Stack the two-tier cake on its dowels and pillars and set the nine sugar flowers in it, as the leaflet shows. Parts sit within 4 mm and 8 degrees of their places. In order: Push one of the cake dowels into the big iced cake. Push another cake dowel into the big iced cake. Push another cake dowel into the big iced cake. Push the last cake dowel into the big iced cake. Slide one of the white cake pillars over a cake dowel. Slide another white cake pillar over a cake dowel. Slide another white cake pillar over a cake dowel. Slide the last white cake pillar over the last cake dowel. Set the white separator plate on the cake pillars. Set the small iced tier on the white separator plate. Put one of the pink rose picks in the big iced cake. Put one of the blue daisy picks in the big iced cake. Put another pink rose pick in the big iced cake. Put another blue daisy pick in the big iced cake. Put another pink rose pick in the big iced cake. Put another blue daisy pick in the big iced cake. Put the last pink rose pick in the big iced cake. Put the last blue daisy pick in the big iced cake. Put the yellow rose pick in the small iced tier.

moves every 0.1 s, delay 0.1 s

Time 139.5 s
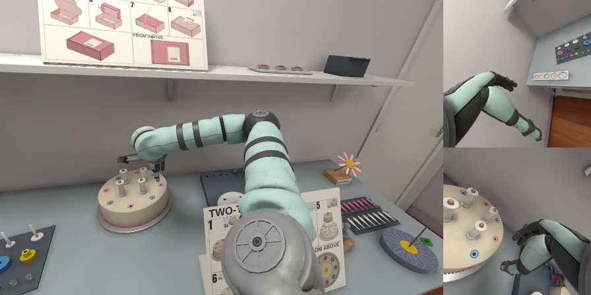C529 R458603379502600504493496600044t512511605i520567605m506568605e530543352 L379527178500600500591500459081t513510603i518411604m503410605e450508119 E434527

R555507501499512500500
R555507502499512500500
R555508503499512500500
R554507503499511500500
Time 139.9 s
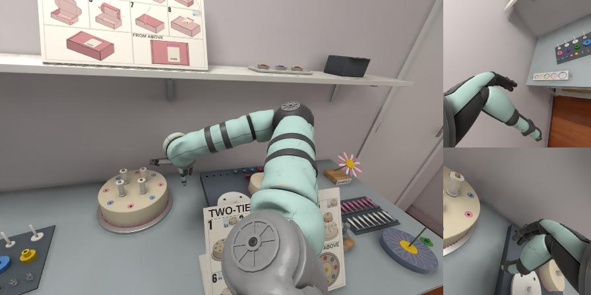C529 R482606380502600502511497599044t512511605i520567605m506568605e546535347 L379527178500600500591500459081t513510603i518411604m503410605e450508119 E434527

R554507504499511500500
R554507504499512500500e524487481
R554507504499512500500
R553508505499511500500
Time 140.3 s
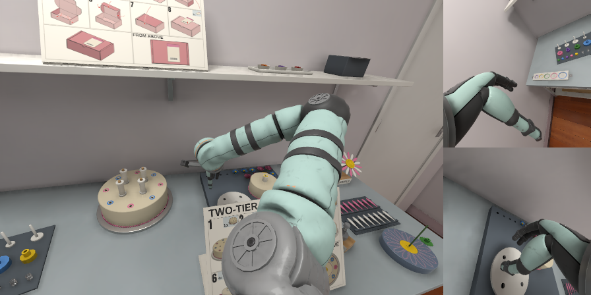C529 R509610382501600501531499595044t512511605i520567605m506568605e560526336 L379527178500600500591500459081t513510603i518411604m503410605e450508120 E434527

R551511504500511500500
R540520503500511501500
R526528502500510501500
R513529501500507500500
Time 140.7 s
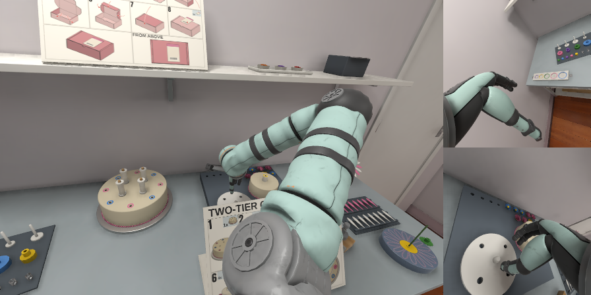C529 R526620384499600500546500589044t512511605i520567605m506568605e562525334 L379527178500600500591500459081t513510603i518411604m503410605e450508120 E434527

R504525500500504499500
R500513499
R500503499500500500500
hold
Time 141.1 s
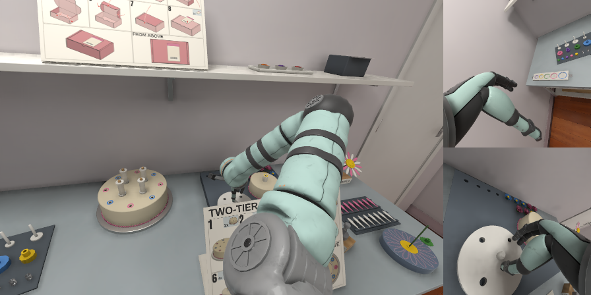C529 R527627383500600500549500587044t512511605i520567605m506568605e559528337 L379527178500600500591500459081t513510603i518411604m503410605e450508119 E434527

hold
R500503499t500504500i500497500m500497500
R500510500t500505500i500495500m500495500
R500515500t500502500i499500500m500499500
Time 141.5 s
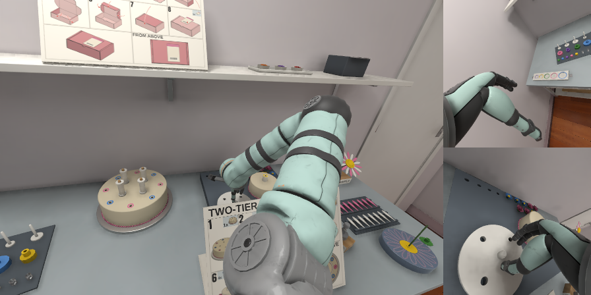C529 R527630384500600500549500587039t513514605i520565605m506566605e558529339 L379527178500600500591500459081t513510603i518411604m503410605e450508120 E434527

R500516499t500506499i499498500m500498499
R501513499t500501500m500498500
R501508499t500503500
R501503499t501506499i500496500m500496500
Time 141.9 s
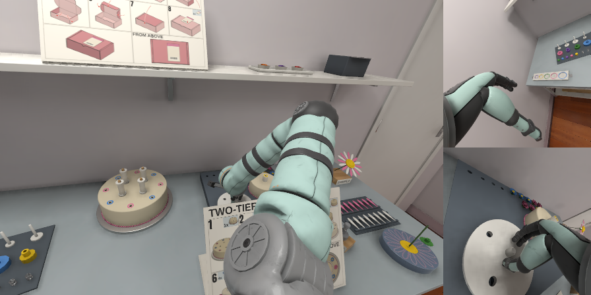C529 R527636384500600500549500587034t513517604i520564605m505563605e555532342 L379527178500600500591500459081t513510603i518411604m503410605e450508119 E434527

Rt500499500i500499500m500499500
hold
Rm500501500
Rt500502500i500498500m500498500
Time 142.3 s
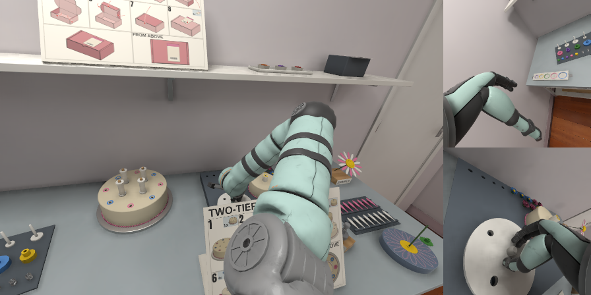C529 R527636384500600500548500587032t513517604i520562605m505562605e555533342 L379527178500600500591500459081t513510603i518411604m503410605e450508119 E434527

Rt500504500i500496500m500495500
Rt500505500i500496500
Rt500504500i500496500m500495500
Rt500504500i500496500m500495500
Rt500504500i500496500
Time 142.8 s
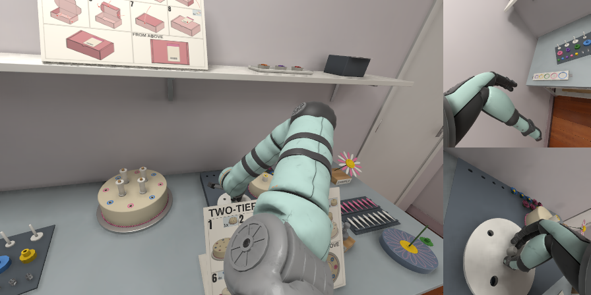C529 R527636384500600500548500587024t513521604i520558605m505557605e555533342 L379527178500600500591500459081t513510603i518411604m503410605e450508119 E434527

Rt500504500i500496500m500495500
Rt500504500i500496500m500495500
Rt500504500i500496500m500495500
Rt500504500i500495500m500495500
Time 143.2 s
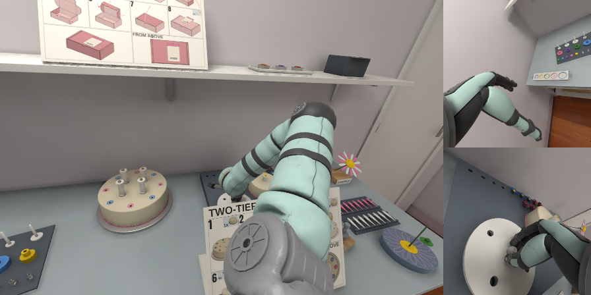C529 R527636384500600500548500587014t513525604i520553605m505552605e555533342 L379527178500600500591500459081t513510603i518411604m503410605e450508119 E434527

Rt500499500i500495500m500501500
Ri500495500
R500499499t500504499i500499500m500497499
Rt500510498i500499499m500494499
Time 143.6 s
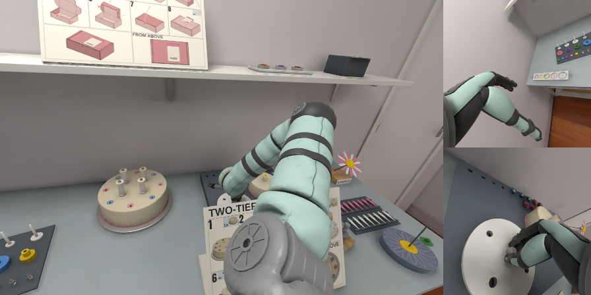C529 R527636384500600500548500587012t513525605i520549606m506551606e555533342 L379527178500600500591500459081t513510603i518411604m503410605e450508120 E434527

R501496499t501509498m500495499
R501483499t501509498i499498499
R500469500i499497499m499495498
R496457501m499494497
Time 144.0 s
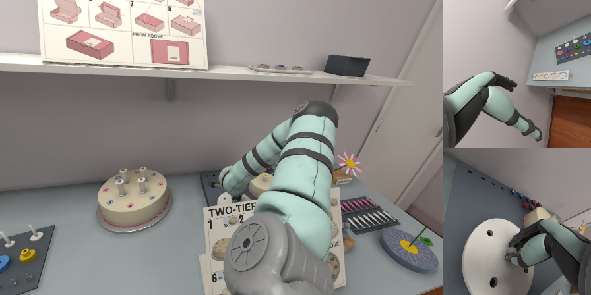C529 R527634384500600500549500587010t513527605i520549605m506550606e556531341 L379527178500600500591500459081t513510603i518411604m503410605e450508119 E434527

R491452502t500509497e516486482
R477459508500501500500t500510497i499496499
R463470514t500511496i499495498m500494497
R454480518m500493497
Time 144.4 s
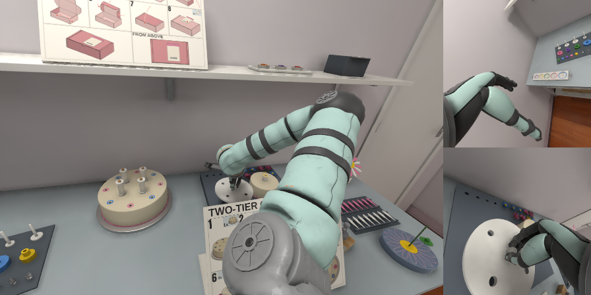C529 R522615386500600500549500587009t513528604i520549605m505550606e561526336 L379527178500600500591500459081t513510603i518411604m503410605e450508120 E434527

R451487520
R451490519i500496499
R451489518
R451489516
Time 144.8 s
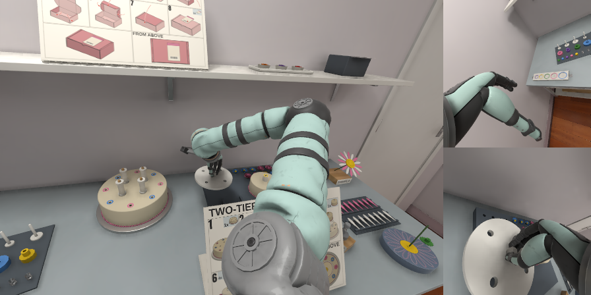C529 R501609394500600499549500587009t513528604i520549605m506550606e551533344 L379527178500600500591500459081t513510603i518411604m503410605e450508119 E434527

R450489513
R449489508e457516513
R448489502
R448489496
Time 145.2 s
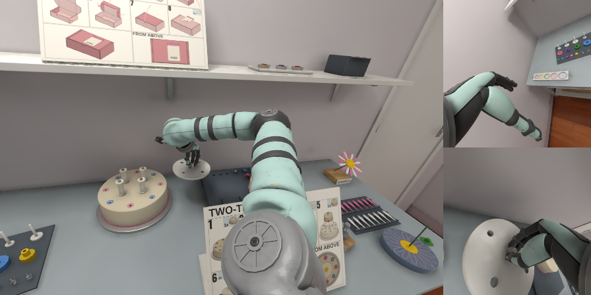C529 R475605401500600499550501587009t513528604i520549605m506550606e529543353 L379527178500600500591500459081t513510603i518411604m503410605e450508119 E434527

R448490491
R449489488
R450489486501501501500
R450490485
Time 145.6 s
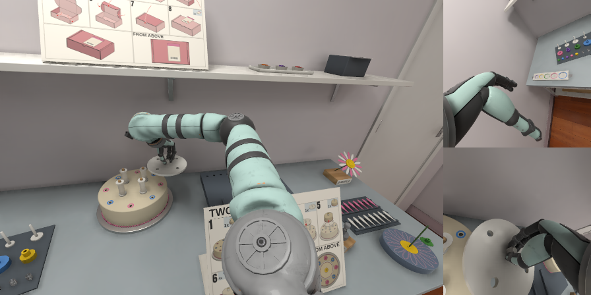C529 R452601397500600500550500587009t513528604i520549605m506550606e509548352 L380527178500600500591500459081t513510603i518411604m503410605e450508119 E434527

R450490486
R453491487
R459495488
R475506492
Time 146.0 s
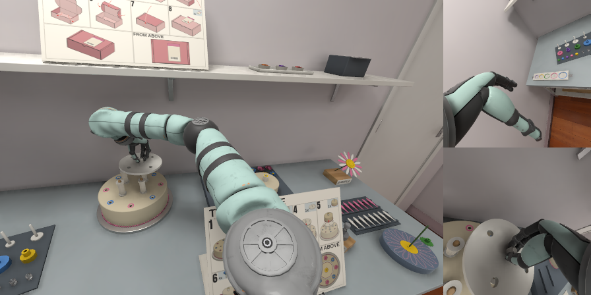C529 R433598393500600500550500586009t513528604i520549605m506550606e492550348 L380527178500600500591500459081t513510603i518411604m503410605e451508119 E434527

R492515497
R501511500
R502503500
R502499500
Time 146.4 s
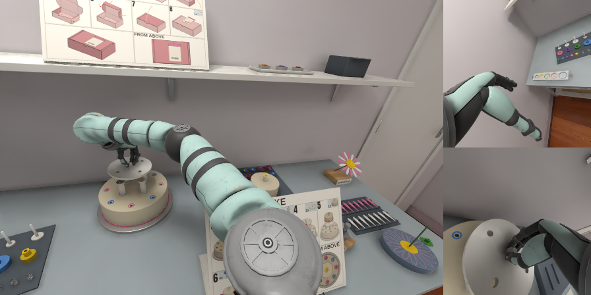C529 R426602391500600500550500586009t513528604i520549605m506550606e485553344 L380527178500600500591500459081t513510603i518411604m503410605e451508119 E434527

hold
R501499499
R501506499502499498500
R501512499503498496500
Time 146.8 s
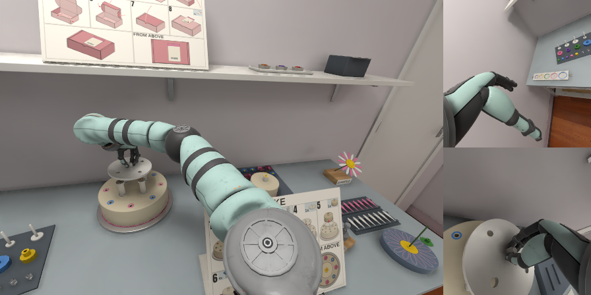C529 R426603391500600500550500586009t513528604i520549605m506550606e485553344 L380527178500600500591500459081t513510603i518411604m503410605e451508119 E434527

R501510499502499497500t501510497m499492496
R501507499501500499500
R502505499
R502504499
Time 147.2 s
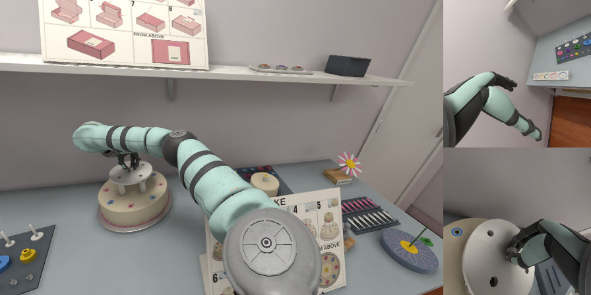C529 R426608391504600503549495587008t513528604i520549605m505549606e483556343 L380527178500600500591500459081t513510603i518411604m503410605e451508119 E434527

R502504499
R501505500
R501505500
hold
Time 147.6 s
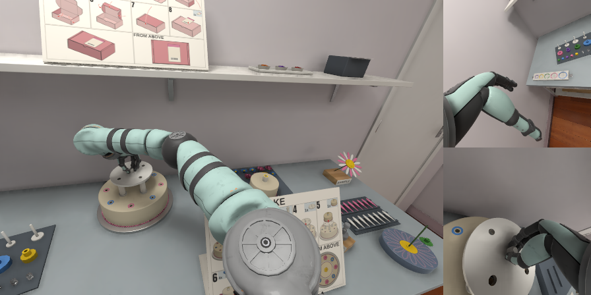C529 R425609391504600504549495587008t514528604i520548605m505549605e483557344 L380527178500600500591500459081t513510603i518411604m503410605e450508120 E434527

hold
R501495500
R501486499500500500500
R502480499
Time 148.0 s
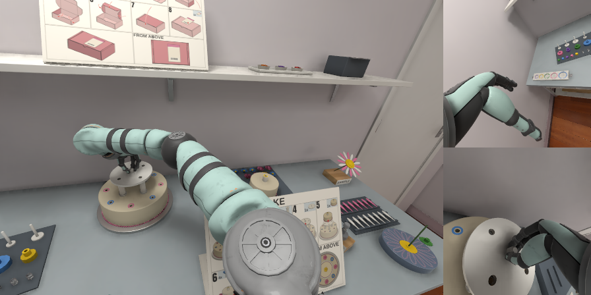C529 R425608391504600504549495587008t514528604i520549605m505549605e483556344 L379527178500600500591500459081t513510603i518411604m503410605e451508119 E434527

R502480499
R502486498
hold
hold
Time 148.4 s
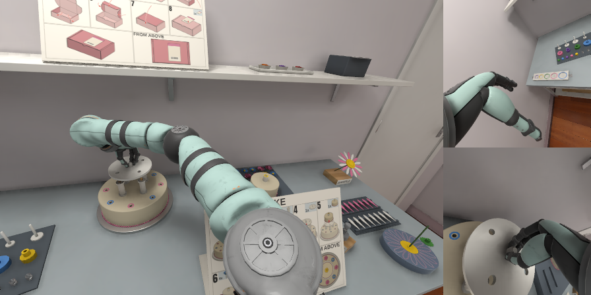C529 R426602390504600504549495587008t514528604i520549605m505549605e484553344 L380527178500600500591500459081t513510603i518411604m503410605e451508119 E434527

Rt499510497i498496498
hold
hold
R502507500499496501500
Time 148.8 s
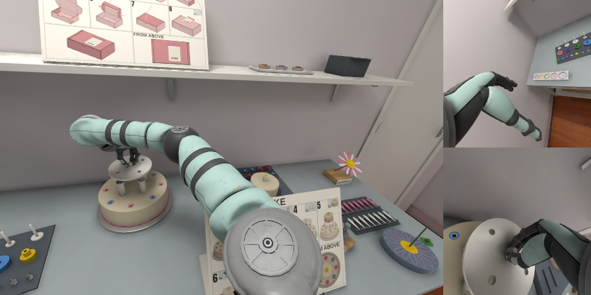C529 R426602390504600504549495587008t514528604i519549605m505549605e484553344 L380527178500600500591500459081t513510603i518411604m503410605e451508119 E434527

R502516501497492502500
R501514501498494501500
R501509500
R501506499
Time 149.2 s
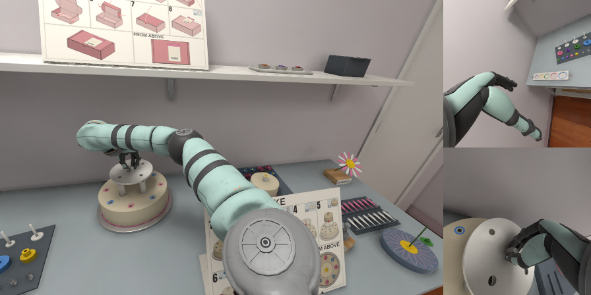C529 R426607391502600502542498591008t513528604i519549605m505549605e486556345 L380527178500600500591500459081t513510603i518411604m503410605e451508119 E434527

R501504499
R501503499
R502503499
R502502500
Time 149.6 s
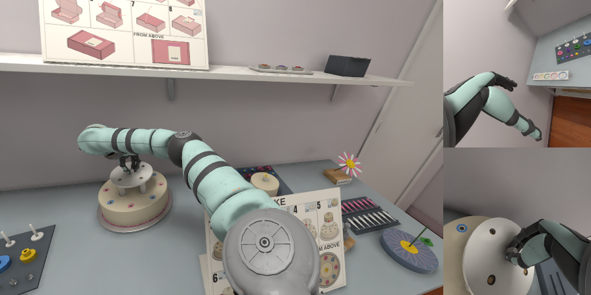C529 R426610391502600502542498591008t513528604i519549605m505549605e486557345 L380527178500600500591500459081t513510603i518411604m503410605e451508119 E434527

hold
Rt499510497i500496499
hold
R501499500
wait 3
R501498500
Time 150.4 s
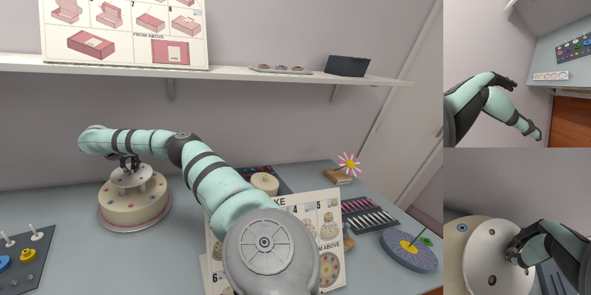C529 R426610391502600502542498591008t513528604i520549605m505549605e486557345 L380527178500600500591500459081t513510603i518411604m503410605e451508119 E434527

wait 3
Rt498509497m500494497
Rt499504499i500498500m500497499
Rt500499500i500501500m500501500
hold
R501499499t500499500i500502500m500502500
Rt500498500i500502500m500502500
Rt500497500i500504500m500503500
Rt500490500i500510500m500510500
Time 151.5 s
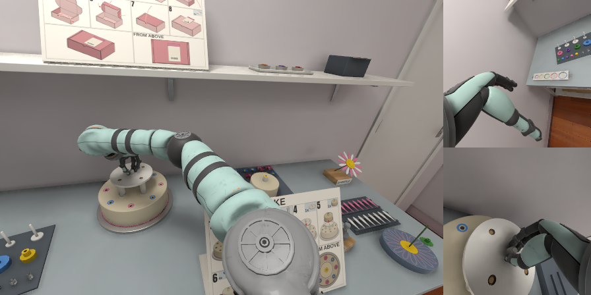C529 R426611391502600502542497591013t513525604i520551605m505551605e486557345 L380527178500600500591500459081t513510603i518411604m503410605e451508119 E434527

Rt500483500i500515500m500515500
Rt500483499
Rt500486499
Rt500496500
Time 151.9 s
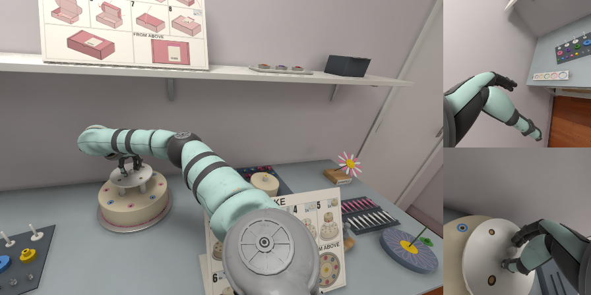C529 R426610391502600502542498591040t513512604i520564605m505564606e486557345 L380527178500600500591500459081t513510603i518411604m503410605e451508119 E434527

Rt499503501m501500500
R502490499t500506501
R502476499t500505500
R511473503500503501500
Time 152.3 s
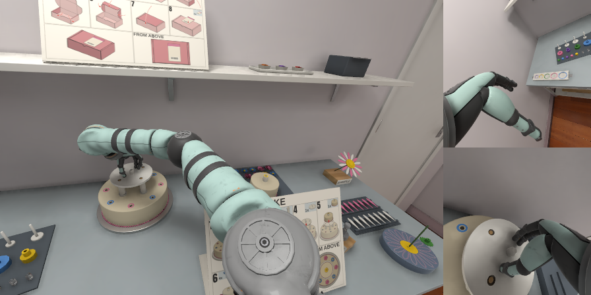C529 R426609391502600502542497591045t513509605i520567605m505566605e486557345 L380527178500600500591500459081t513510603i518411604m503410605e451508119 E434527

R526480509500507501500
R540489514499509500500
R548497516499510500500
R550501518500511500500
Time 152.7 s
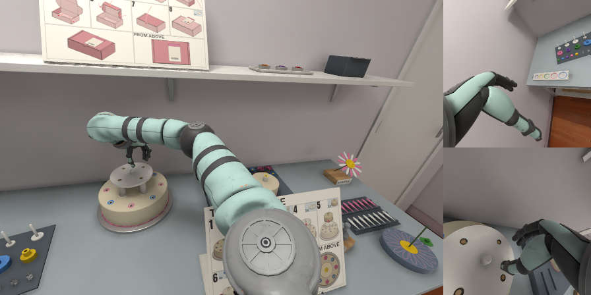C529 R436601395502600501550498587042t513512604i520567605m506566605e495552349 L380527178500600500591500459081t513510603i518411604m503410605e451508119 E434527

R551502518500511500500
R550502517499511500500
R550502517499510500500
R550501517500510500500
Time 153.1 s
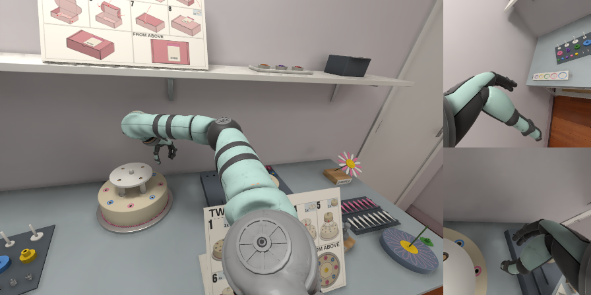C529 R458602402501600501564499577042t513512604i520567605m506566605e510549353 L380527178500600500591500459081t513510603i518411604m503410605e450508119 E434527

R551501517500511500500
R551502516500511500500
R551502514500510500500
R551501510500510500500
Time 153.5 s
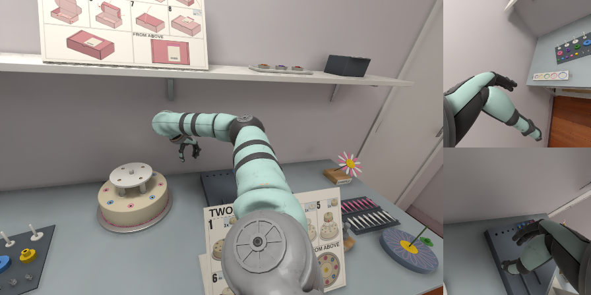C529 R480604410501600500575499566042t513512604i520567605m506566605e524547353 L380527178500600500591500459081t513510603i518411604m503410605e450508119 E434527

R553501507500511500500
R553502504500511500500
R553502501500510500500
R553501499500510500500
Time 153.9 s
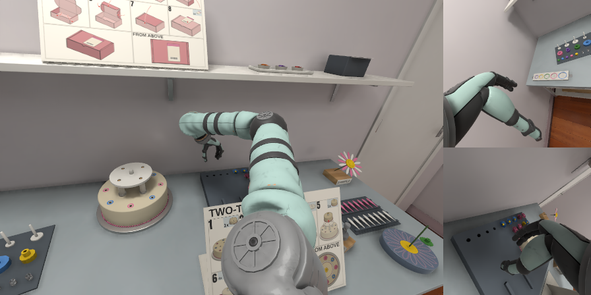C529 R503605414500600500585500553042t513512604i520567605m506566605e536543351 L379527178500600500591500459081t513510603i518411604m503410605e450508119 E434527

R553501497499511500500
R553501497499511500500
R553501498500510500500
R553502498500510499500
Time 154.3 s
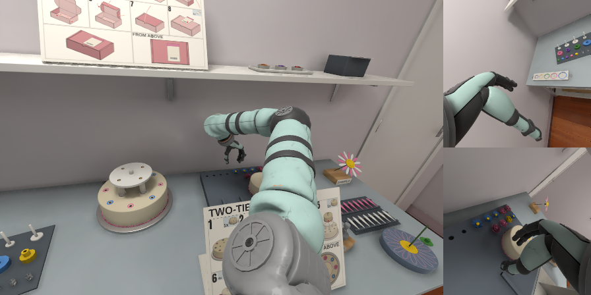C529 R526607413500600499592500538042t513512604i520567605m506566605e547538347 L379527178500600500591500459081t513510603i518411604m503410605e450508119 E434527

R553502497500511500500
R550501498500510500500
R546500498500509500500
R536503498500507500500
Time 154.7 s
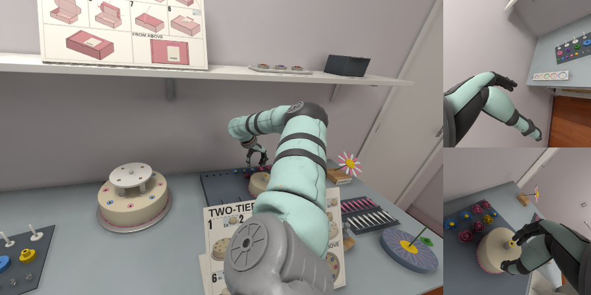C529 R550609413500600499597500523042t513512604i520567605m506566605e552534344 L379527178500600500591500459081t513510603i518411604m503410605e450508119 E434527

R523509498500505500500
R511508498
R504502499
hold
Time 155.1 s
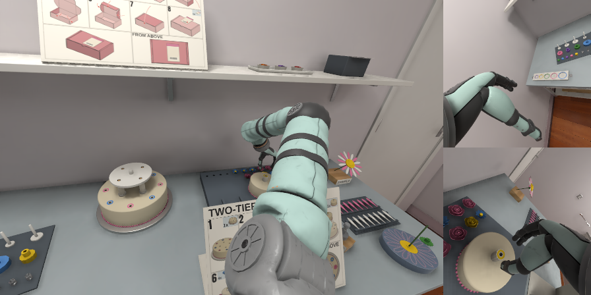C529 R561612412499600499599501516042t513512604i520567605m506566605e553534344 L379527178500600500591500459081t513510603i518411604m503410605e450508119 E434527

hold
R500498498
hold
R501502499
R502509499501500499500
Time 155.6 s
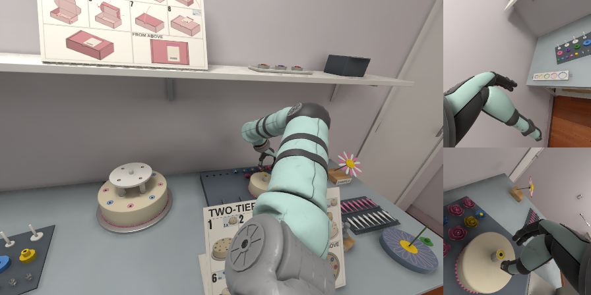C529 R561613412499600499599501516042t513512604i520567605m506566605e553534344 L379527178500600500591500459081t513510603i518411604m503410605e450508119 E434527

R502515499
R501519499
R500520499
R500517499
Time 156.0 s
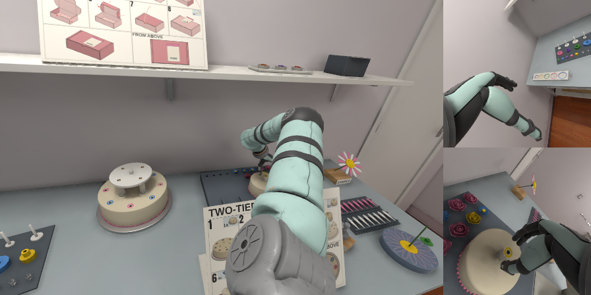C529 R561620412500600500599500516042t513512604i520567605m506566605e551537345 L379527178500600500591500459081t513510603i518411604m503410605e450508119 E434527

R501512499
R501508499
R501503499
hold
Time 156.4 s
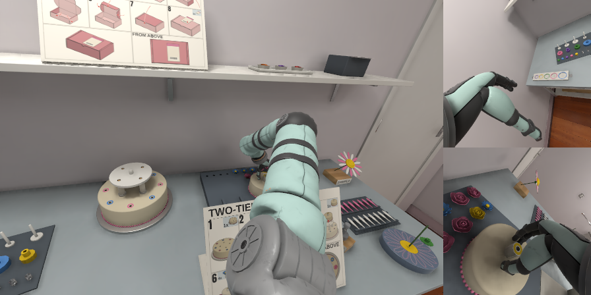C529 R561626413500600500599500516042t513512604i520567605m506566605e549541347 L379527178500600500591500459081t513510603i518411604m503410605e450508119 E434527

hold
R500498499t500503500i500497500m500496500
Rt500505500i500495500m500495500
Ri500495500m500495500
Rt500504500i500495500m500494500
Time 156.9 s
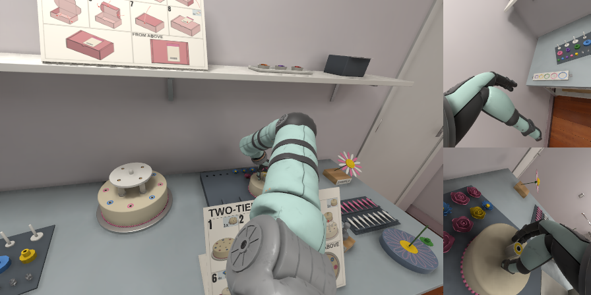C529 R561626413500600500599500516035t513515604i520563605m506563605e549541347 L379527178500600500591500459081t513510603i518411604m503410605e450508119 E434527

Rt500504500i500495500m500494500
Rt500504500i500495500m500494500
Rt500504500i500495500m500494500
Rt500504500i500495500m500494500
